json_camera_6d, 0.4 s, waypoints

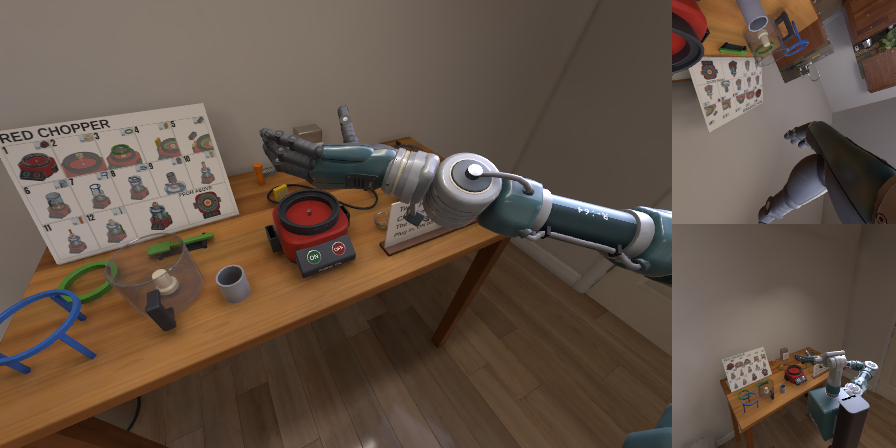R -39 -137 382, -50 -79 35, -87 48 -15, 96, tips 15 -12 123, 21 106 124, 4 106 125, -13 107 122, -28 104 102. Base. Camera 484, 0 -74 -67
{"arm": {"position": [-0.039, -0.137, 0.382], "rotation": [0.051, 0.376, 0.925, -0.867, 0.477, -0.146], "gripper": 0.096, "thumb": [0.015, -0.012, 0.123], "index": [0.021, 0.106, 0.124], "middle": [0.004, 0.106, 0.125], "ring": [-0.013, 0.107, 0.122], "little": [-0.028, 0.104, 0.102]}, "base": [0.000, 0.000, 0.000]}

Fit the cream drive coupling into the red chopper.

{"arm": {"position": [-0.014, -0.205, 0.411], "rotation": [-0.143, 0.732, 0.666, -0.985, -0.041, -0.166], "gripper": 0.096, "thumb": [0.015, -0.012, 0.123], "index": [0.021, 0.106, 0.124], "middle": [0.004, 0.106, 0.125], "ring": [-0.013, 0.107, 0.122], "little": [-0.028, 0.104, 0.102]}, "base": [0.000, 0.000, 0.000]}
